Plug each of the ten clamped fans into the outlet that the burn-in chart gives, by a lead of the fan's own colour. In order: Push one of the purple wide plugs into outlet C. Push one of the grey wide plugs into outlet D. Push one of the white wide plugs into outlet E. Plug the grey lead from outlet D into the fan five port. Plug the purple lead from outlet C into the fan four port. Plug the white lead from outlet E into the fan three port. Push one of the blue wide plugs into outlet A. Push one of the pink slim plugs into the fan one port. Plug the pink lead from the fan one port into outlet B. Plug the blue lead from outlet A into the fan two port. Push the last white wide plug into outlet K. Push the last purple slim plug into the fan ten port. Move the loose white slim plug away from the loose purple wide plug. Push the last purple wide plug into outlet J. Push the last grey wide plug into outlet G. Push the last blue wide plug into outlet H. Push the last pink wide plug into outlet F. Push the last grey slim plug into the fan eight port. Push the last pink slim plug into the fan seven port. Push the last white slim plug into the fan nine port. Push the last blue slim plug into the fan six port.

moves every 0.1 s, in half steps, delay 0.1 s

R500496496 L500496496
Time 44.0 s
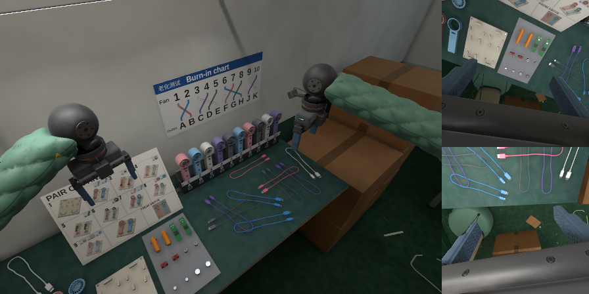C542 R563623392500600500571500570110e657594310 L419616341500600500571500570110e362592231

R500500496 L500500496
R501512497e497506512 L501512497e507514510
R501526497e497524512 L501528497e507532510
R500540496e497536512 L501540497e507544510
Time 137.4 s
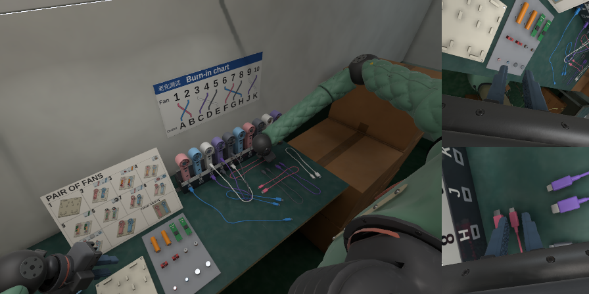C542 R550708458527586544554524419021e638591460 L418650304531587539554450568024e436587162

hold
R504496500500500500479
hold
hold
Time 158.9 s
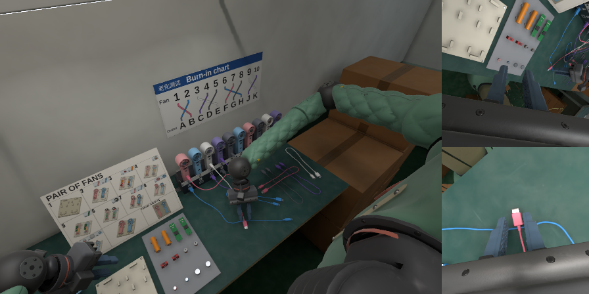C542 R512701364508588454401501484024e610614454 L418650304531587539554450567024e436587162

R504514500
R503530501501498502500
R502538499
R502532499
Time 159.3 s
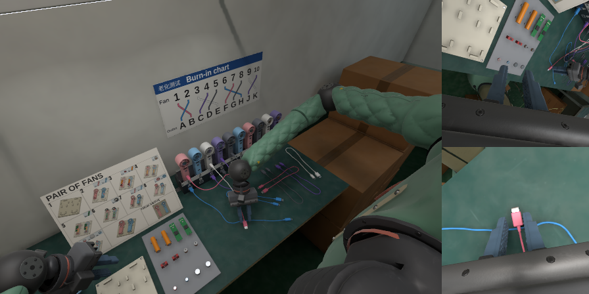C542 R512707364508588454401500483024e610618452 L418650304531587539554450567024e436587162

R503520501500500500500
R503508501500500500476e490502498
hold
hold
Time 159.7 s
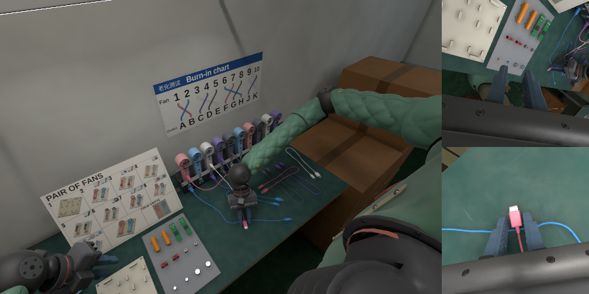C542 R512710365508588454401500483015e609618452 L418650304531587539554450567024e436587162

hold
R504494498
R504476498
R506454493500496500500
R519434474500474500500
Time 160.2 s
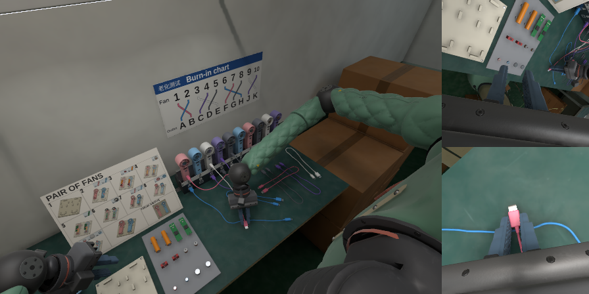C542 R513707364508588454401500483015e610616453 L418650304531587539554450567024e436587162

R536428449500452500500
R546436433500438500500
R547444428499430498500
R536452435499428498500e403470480
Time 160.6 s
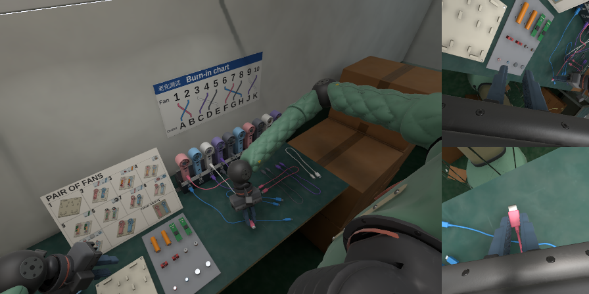C542 R520693353523589460414500449015e598609452 L418650304531587539554450567024e436587162

R525454443500426500500e394466474
R506460455500428500500e392470466
R491460465499428498500e389470458
R473462475500430500500e388464452
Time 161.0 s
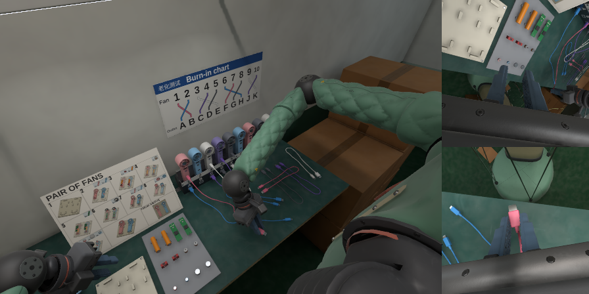C542 R523684342541588478453500412015e576602446 L418650304531587539554450567024e436587162

R461466482500430500500
R449466495500428500500
R447470504500430500500
R450474516501430502500
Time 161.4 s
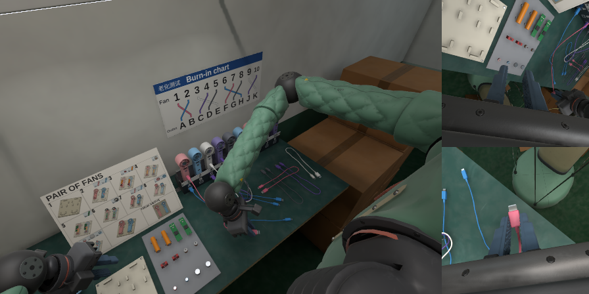C542 R513677340547588502505499400015e556593436 L418650304531587539554450567024e436587162

R453476528501428502500
R460480542501430502500
R465484553501430502500
R470486564500428500500
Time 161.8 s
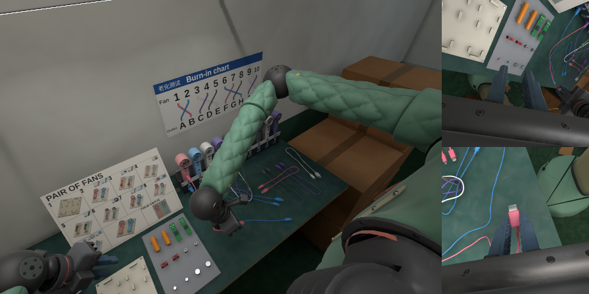C542 R503673347539588525555500416015e548583432 L418650304531587539554450567024e436587162

R474488573500428500500
R473496580501428502500
R472504583501430502500
R466512586500430500500e525456517
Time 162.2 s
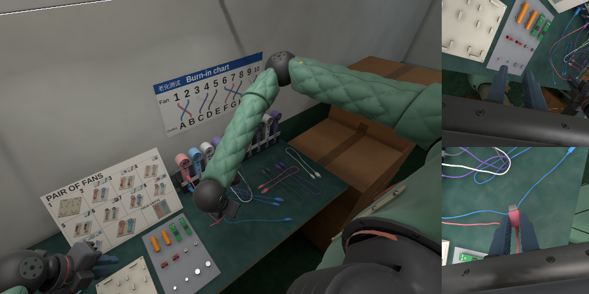C542 R496672363521588542590500456015e552572436 L418650304531587539554450567024e436587162

R460522591500428500500
R451534590501428502500
R447544590501430502500
R445552591500434500500
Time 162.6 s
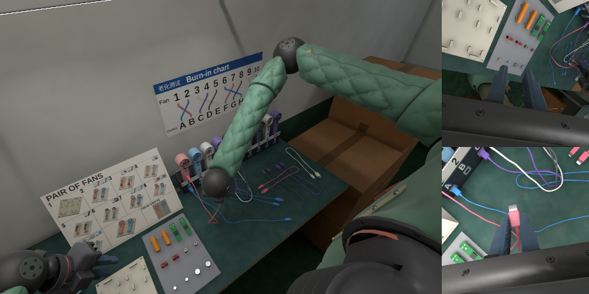C542 R486678383497588547600499508015e560565440 L418650304531587539554450567024e436587162

R448556583498440501500
R451560575499448503500e516518510
R455558566499460503500
R463556554499474503500
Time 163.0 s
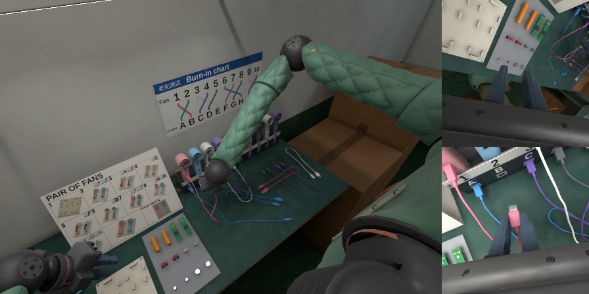C542 R475691400478588542588499548015e565567443 L418650304531587539554450568024e436586162

R471556542498484501500
R478552534
R485540524
R493522514
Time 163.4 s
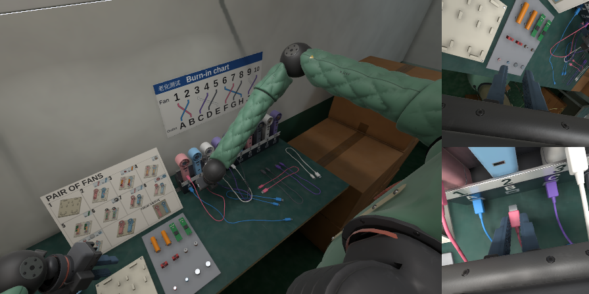C542 R469703410474589538582500557015e565575444 L418650304531587539554450568024e436587162

hold
hold
hold
R502498504503500501500
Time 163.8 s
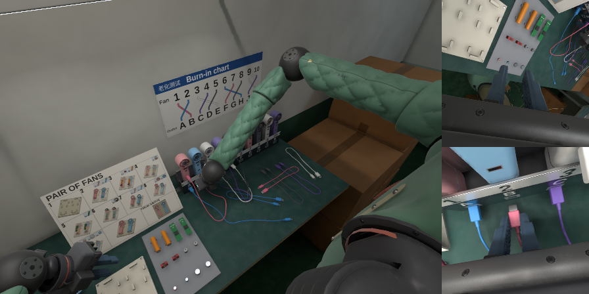C542 R468705411474589538583500556015e565576444 L418650304531587539554450567024e436587162

R498498510503500503500
R497498512e500514500
R498496510e509524505
R498496510e511530506
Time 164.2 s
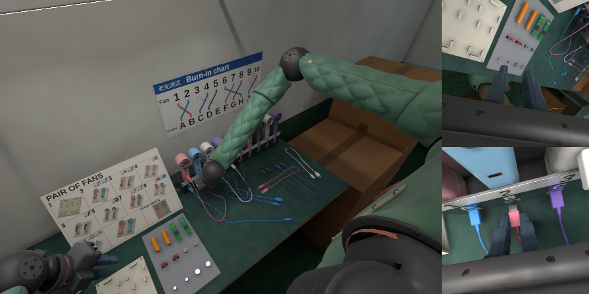C542 R467705413473588540583500556015e566578444 L418650304531587539554450567024e436588162

R494496511e505526502
R491498515e497520497
R490496518e494510496
R490496516e494508496
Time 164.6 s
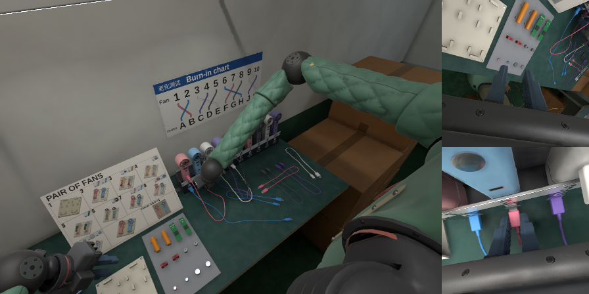C542 R466705415473588539583500556015e568580445 L418650304531587539554450567024e436587162

R492498512
R501498502
R505498498
R505496496
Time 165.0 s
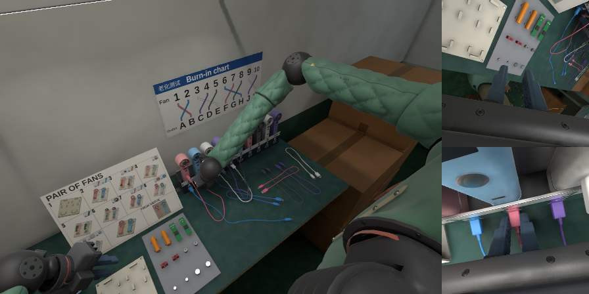C542 R465705416473588540583500556015e568581445 L418650304531587539554450567024e436587162

hold
hold
R501496502
R500496504
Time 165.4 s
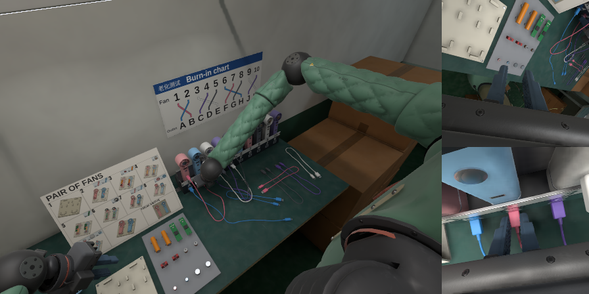C542 R465705416473588540583500556015e568581445 L418650304531587539554450567024e436587161

R498496505
R498496505501500502510
R499498503
R503494501
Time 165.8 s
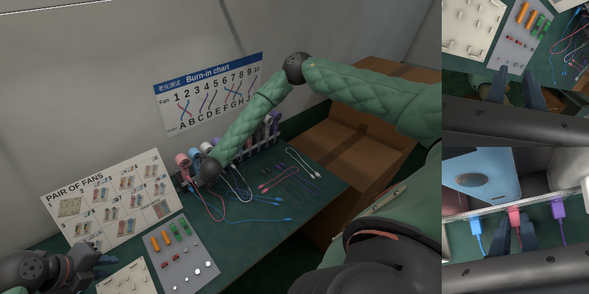C542 R465705416473588539582500557019e568581445 L418650304531587539554450567024e436587162

R507474492
R510448489
R514422483
R521410479500504500500
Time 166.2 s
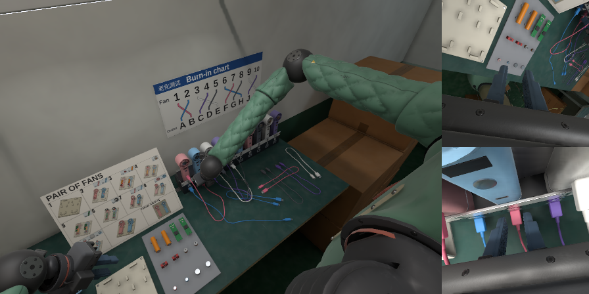C542 R466698414472588540583500556025e570574447 L418650304531587539554450568024e436587161

R541414470500520500500
R567434463500536500500e502468499
R585462459499550498500
R597480456499560498500
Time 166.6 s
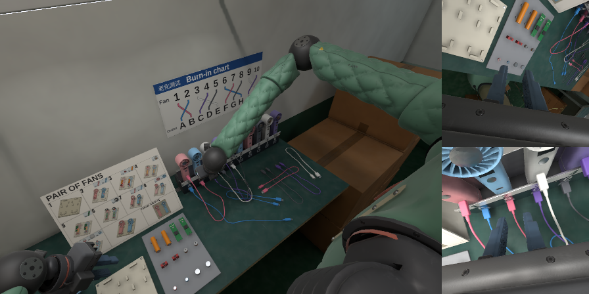C542 R476682408480587544591501540025e574566448 L418650304531587539554450567024e436586162

R601498456499562498500
R599504457500564500500
R597510458500564500500
R601516456499564498500
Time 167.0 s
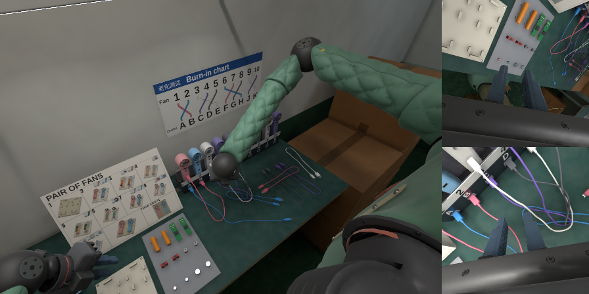C542 R497681398501588548600501495025e576574449 L418650304531587539554450567024e436586162

R598518455499564498500
R598520455499564498497e518558505
R597520456499564498500e525558506
R594520455500564500500e532560507
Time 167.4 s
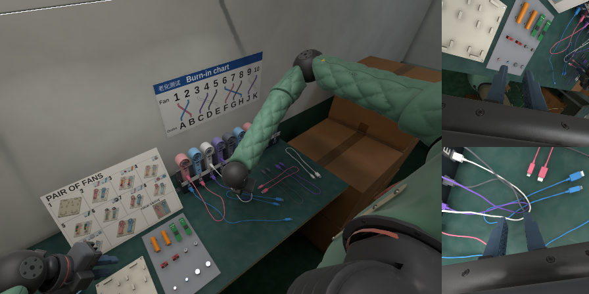C542 R518685389523588541587500450025e582585452 L418650304531587539554450567024e436587162

R593522453500564500500e542562510
R593524453499562498500e548562509
R597524452499564498500
R593524453500562500500
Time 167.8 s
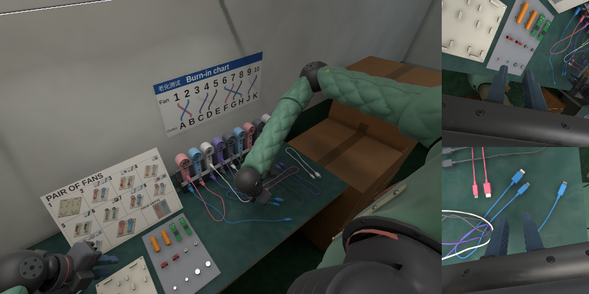C542 R537690378540588526554500416022e594598454 L418650304531587539554450567024e436586162

R588526456500560500500
R581528456500556500500
R557534470500538500500
R528536485500520500500
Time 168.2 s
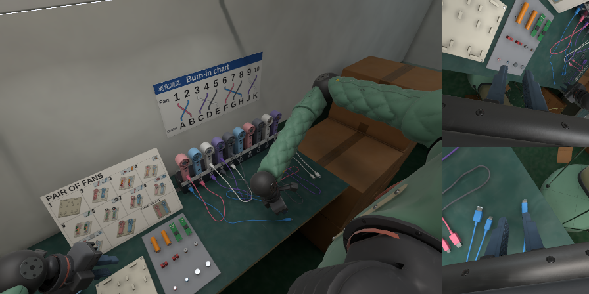C542 R555696369547588507515500401022e609610455 L418650304531587539554450567024e436586162

R510524493
hold
hold
hold
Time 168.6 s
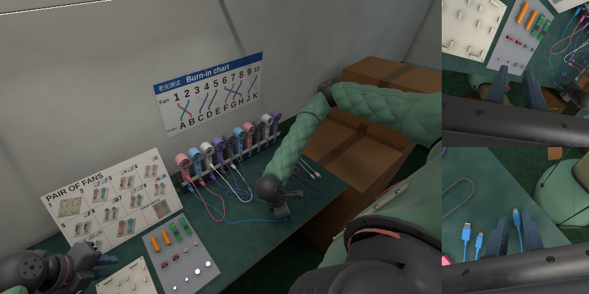C542 R557701368547588505510500400022e610612454 L418650304531587539554450567024e436586162

R505514502498504501500
R505532502498506501500
R503538501500504500500e496518495
R500534500
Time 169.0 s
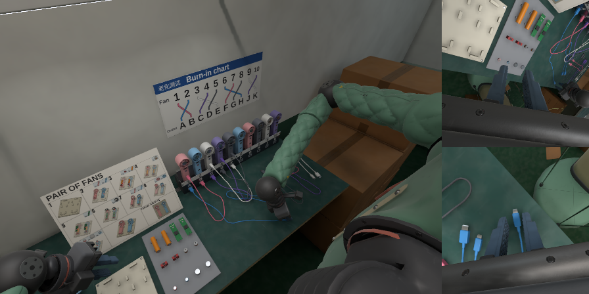C542 R557705368547588503507500400022e611615453 L418650304531587539554450567024e436587162

R500520500
R503508501500500500478
hold
hold
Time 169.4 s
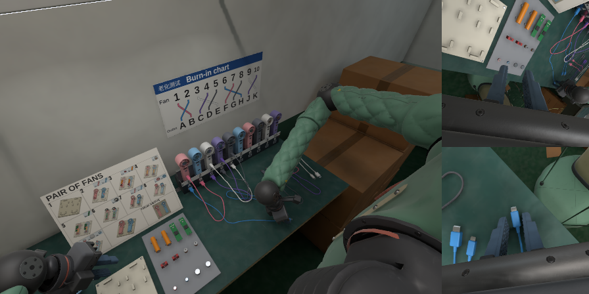C542 R557710368547588503507500400012e611616453 L418650304531587539554450567024e436587162

R504498498
R502494499
R502474499
R500450500
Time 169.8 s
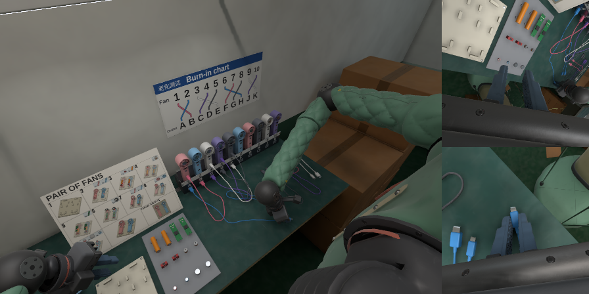C542 R557708368547588503507500400011e611615453 L418650304531587539554450567024e436587162

R494428505500494500500
R481414511500484500500
R456424524500466500500e445436505
R431440536500450500500e422432498
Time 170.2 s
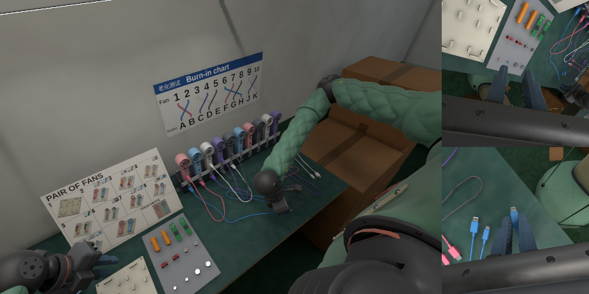C542 R552692371546588509520500402011e606604455 L418650304531587539554450568024e436587162

R417454544500440500500
R411462547500436500500
R413472546501438502500
R412476544501438502500
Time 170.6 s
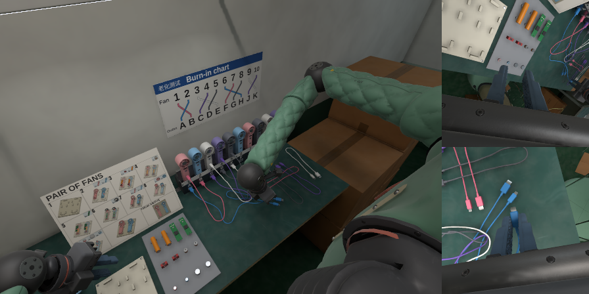C542 R533684381538588528561499421011e591591454 L418650304531587539554450567024e436586162

R412476544501436502500
R410478543501436502500
R410480543501436502500e456448485
R407482542501436502500e460448485
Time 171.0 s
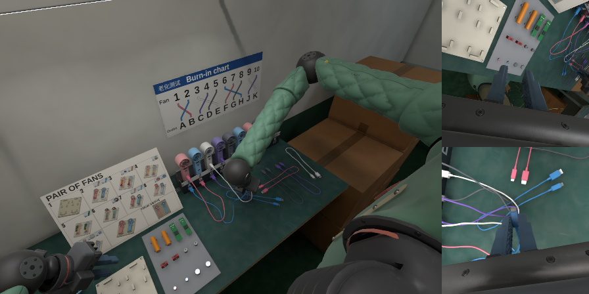C542 R513680391520588542590500457011e581580451 L418650304531587539554450567024e436587162

R407482542501436502500e467452486
R411484541500438500500
R411486541498438501500
R408486540499436503500
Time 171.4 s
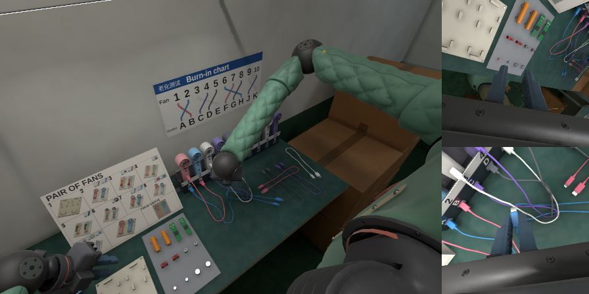C542 R492677400499588547600499503011e576570449 L418650304531587539554450567024e436586162

R408490540499436503500
R412494538501440502500
R419504535501446502500
R434518530498456501500
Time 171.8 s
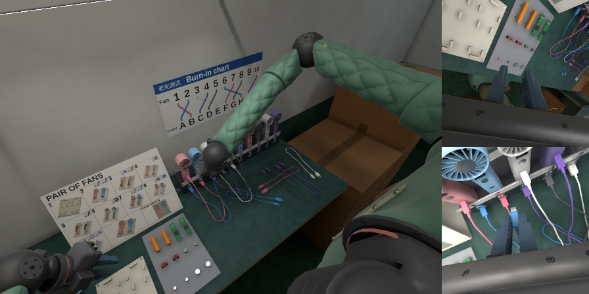C542 R473676408479588542589499546011e575565448 L418650304531587539554450567024e436586162

R458532524498472501500
R484540514
R500530504
hold
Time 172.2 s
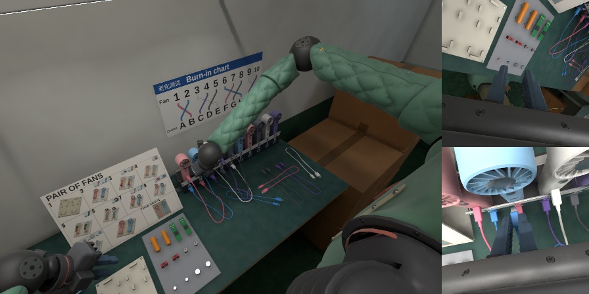C542 R467684412474588539582500557011e574570448 L418650304531587539554450568024e436587162

hold
hold
R501498506
R500498513502500499500
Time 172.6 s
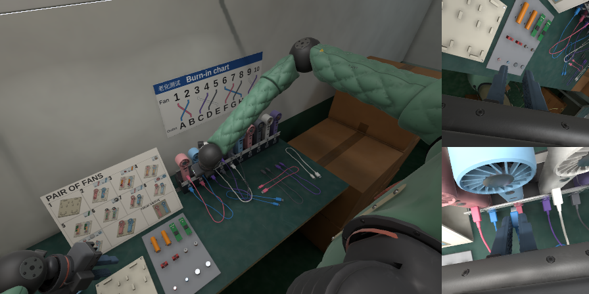C542 R467684412474588539582500557011e574570448 L418650304531587539554450567024e436587162

R498498514e489498494
R497496512
R497496508
R495494509
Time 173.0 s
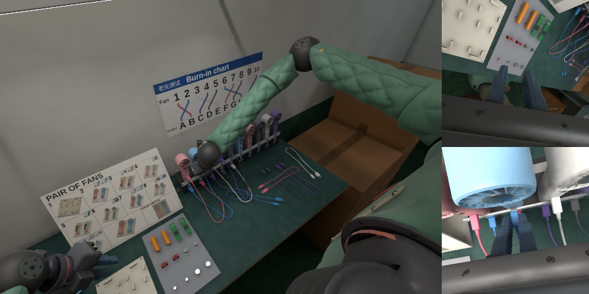C542 R466684415474588539582499557011e574569448 L418650304531587539554450567024e436587162

R492496512
R491496515
R491496515
hold
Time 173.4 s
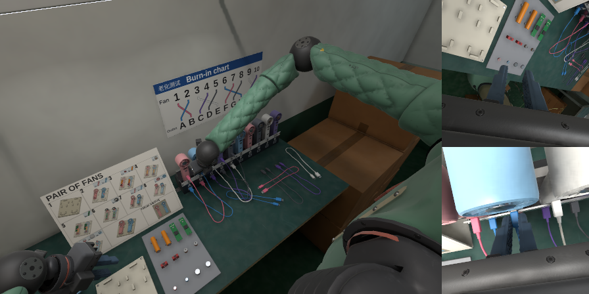C542 R465684417475589538582499557011e573569448 L418650304531587539554450567024e436587162

R501496502
R504496498
R505496496
hold
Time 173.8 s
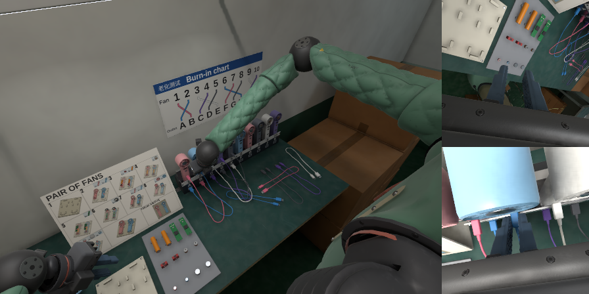C542 R465684417474588539582499557011e573569448 L418650304531587539554450568024e436587162

hold
R505496496500500500510
hold
hold
